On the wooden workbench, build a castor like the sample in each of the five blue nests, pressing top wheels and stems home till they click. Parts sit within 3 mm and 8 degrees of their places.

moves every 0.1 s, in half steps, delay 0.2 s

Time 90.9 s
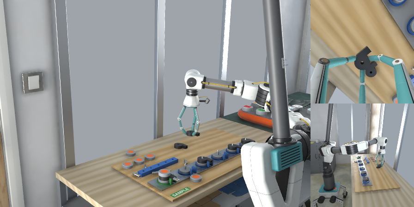C516 R550663683500600501453501412037t500475699i522513699m479513699e638602647

R570496387e593498490
R571496385498502499500
R571498385
R569500389498502499500i486490495m515490495
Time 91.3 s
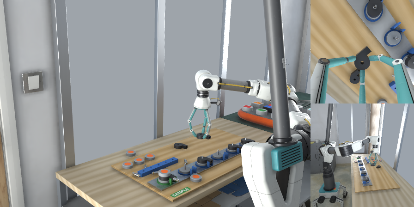C516 R564662663500600501452501412037t500475699i522513699m479513699e654602646

R562508399498502499500
R552514416e558508485
R532514444
hold
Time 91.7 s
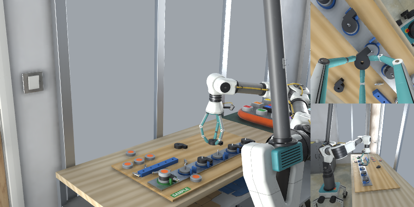C516 R574663647499600501451501413037t500475699i522513699m479512699e666604643

hold
R499500497498502499500
hold
hold
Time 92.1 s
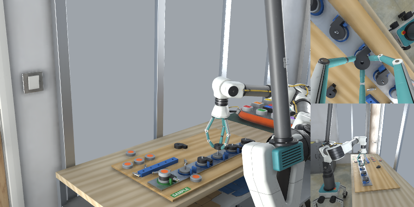C516 R577665642500600500451500413037t500475699i522513699m479512699e668604643

hold
hold
R496506498500496500500
R496516498500494500500
R496530498500494500500
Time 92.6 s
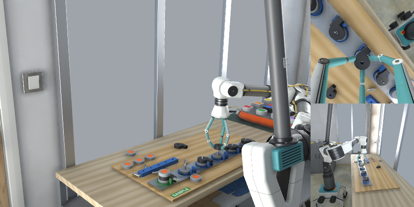C516 R577666642500600500451500413037t500475699i522513699m479512699e668604643

R498536499
R499534497
R499528497
R499516497i486489495
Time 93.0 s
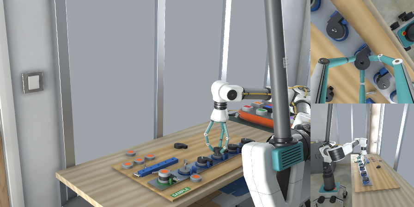C516 R577671643500600499453499412037t500475699i522513699m479512699e668606643

hold
hold
hold
hold
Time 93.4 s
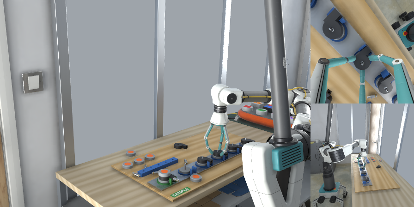C516 R577674643500600499453499412037t500474699i522513699m479512699e668608643

hold
hold
R501498498
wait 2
Rt500509498i489492497m511492497
R499496497t500503499i496497499m504497499
Rt500499500i501500500m499500500
Rt500499500i501500500m499501500
R501494498t500498500i502501500m499501500
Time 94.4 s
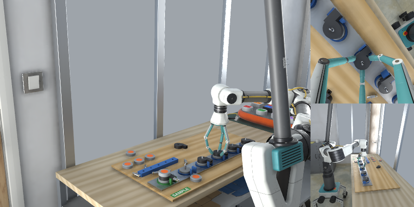C516 R577673643500600499453500412041t500473699i524514699m478513699e668608643

R499488497t500498500i502501500m498501500
R497460501t500494500i505503500m494503500
R489436506i505503500m493504500
R457440531t500495501i504502500e455472508
R423462557i502501500m497501500e422478517
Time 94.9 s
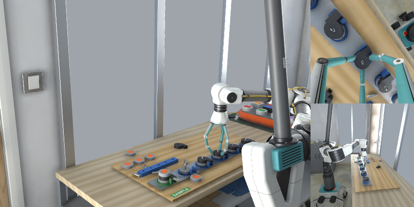C516 R576669643500600500453500412052t500467699i528516699m473516700e668606643

R398486576501502498500e398486521
R390496585e390496519
R391498584e386494513
R391498584502502501500
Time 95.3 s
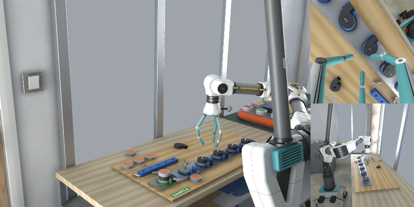C516 R562664655501600499452499412056t500465700i530517699m470517700e652602646

R390500585
R391504584
R404518574
R422532559504502502500e405518491
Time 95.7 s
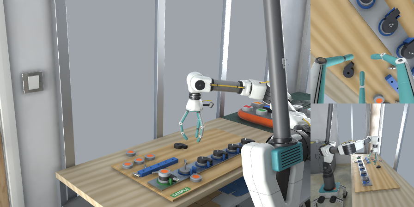C516 R543664670501600499451499413056t500465700i530517699m470517700e631602647

R453530535
R477516516
hold
hold
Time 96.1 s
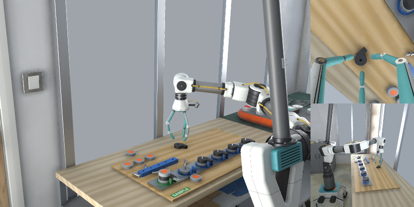C516 R533669677501600499451500413056t500465700i530517699m470517700e619604645

hold
hold
R499512497
R499530497
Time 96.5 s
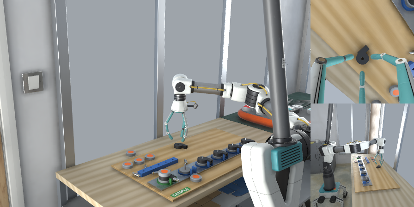C516 R532669678500600500451500413056t500465700i530517699m470517700e619604645

R500542496
R500544496t500503500i498499500m503499500
R502534496t500506500i496498500m505498500
R502526496
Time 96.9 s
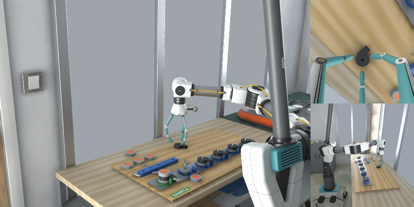C516 R532676678500600500451500413056t500466700i530517699m470517700e619607646

Rt500506500i496498500m504497500
R499506497t500506500i496497500m504497500
Rt500506500i496497500m504497500
R499498497t500506500i496498500m505497500
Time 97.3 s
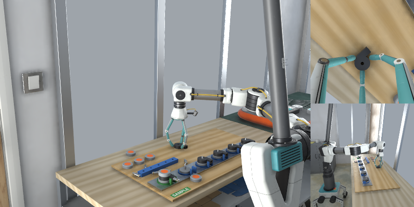C516 R532679678500600500451500413042t500474700i524514699m476514700e620609647

Rt500503499i497498499m503498499
R499492497t500507497i491495497m509494497
R499464497t500512496i485491495m515490495
R499432493t500513496i484490495m516490494
R501408470m516490495e502456492
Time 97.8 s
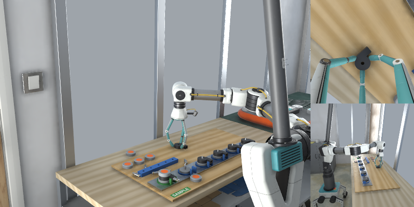C516 R532679678500600500451500413039t500476699i523514699m477514700e619609646

R503408442t500511497i488492496m513492496
R504434407t500509498i491493497m510493497
R505464381
R503486365e526488501
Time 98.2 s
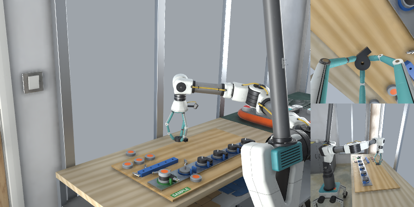C516 R533664670500600500451500413038t500476699i522514699m478514699e621601645

R504496359e520490500
R504496359t500510498i488492497m512492497e514484498
R504498359t500512497i487491496m513491496e503488497
R504498359t500513496i485491495m515490495e497488497
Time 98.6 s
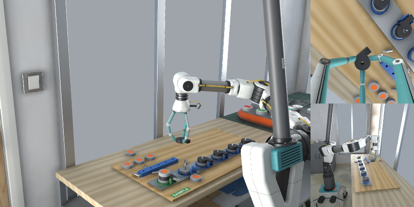C516 R533663650500600501451501413038t500476699i523513699m478513699e625599645

R504498359e489488495
R504496359497500501500e484484492
R505498361t500508498i491492497m510492497e478480490
R504508374
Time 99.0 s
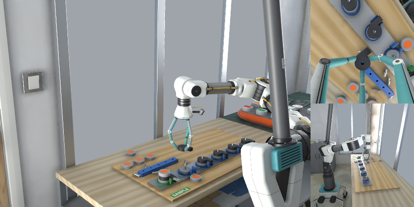C516 R534663627500600501451501413038t500476699i522514699m478514699e623596644

R503516393
R501516432
R501508465
hold
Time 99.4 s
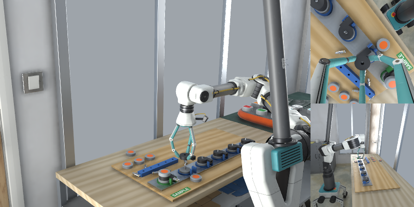C516 R535664606499600500451500413038t500476699i522513699m478513699e619593642

hold
hold
R499508497498496499500
R499520497
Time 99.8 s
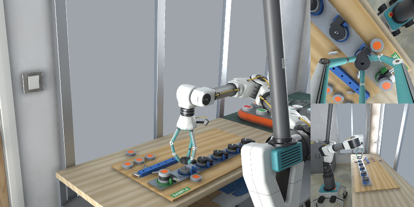C516 R535665604499600500451499413038t500475699i522513699m478513699e618594642

R499532497498496499500
R499536497
R499534497
R499526497
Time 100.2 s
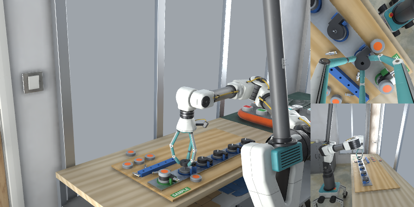C516 R535670604500600499453499412038t500475699i522513699m478513699e618597643

R501516498
hold
hold
hold
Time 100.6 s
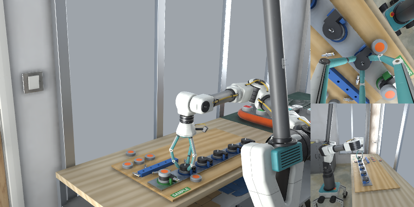C516 R535674604500600499453499412038t500476699i522513699m478513699e618599644

Rt500507499i493495498m508494498
R499496497t500502499i498498499m503498499
Rt500499500i501500500m499500500
Rt500499500i501501500m499501500
R499494497t500498500i501501500m498501500
R499488497t500498500i502501500m498501500
R497462497t500494500i505502500m495503500
R489438499502498501500t500497500i503501500m498501500e500470491
